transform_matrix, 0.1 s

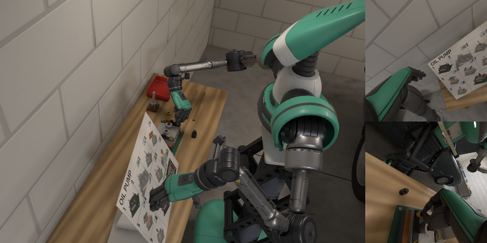R 403 -131 98, 18 25 -95, -80 60 1, 0, tips 12 44 121, 18 53 122, 7 45 63, -10 43 56, -22 42 51. L 373 467 341, 0 0 -100, -100 0 0, 96, tips 15 12 123, 21 -106 124, 4 -106 125, -13 -107 122, -28 -104 102. Base. Camera 390 1023 1132, 0 -74 -67, -99 -9 11
right matrix: -0.570 -0.802 0.182 0.403 -0.761 0.598 0.253 -0.131 -0.312 0.006 -0.950 0.098; gripper: 0.000; thumb: 0.012 0.044 0.121; index: 0.018 0.053 0.122; middle: 0.007 0.045 0.063; ring: -0.010 0.043 0.056; little: -0.022 0.042 0.051
left matrix: -0.001 -1.000 0.001 0.373 -1.000 0.001 -0.001 0.467 0.001 -0.001 -1.000 0.341; gripper: 0.096; thumb: 0.015 0.012 0.123; index: 0.021 -0.106 0.124; middle: 0.004 -0.106 0.125; ring: -0.013 -0.107 0.122; little: -0.028 -0.104 0.102
base: 0.000 0.000 0.000

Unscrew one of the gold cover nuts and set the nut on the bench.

right matrix: -0.576 -0.797 0.183 0.403 -0.758 0.604 0.247 -0.134 -0.307 0.003 -0.952 0.101; thumb: 0.017 0.054 0.118; index: 0.018 0.043 0.119; little: -0.021 0.041 0.052
left matrix: -0.001 -1.000 0.001 0.373 -1.000 0.001 0.001 0.465 -0.001 -0.001 -1.000 0.342
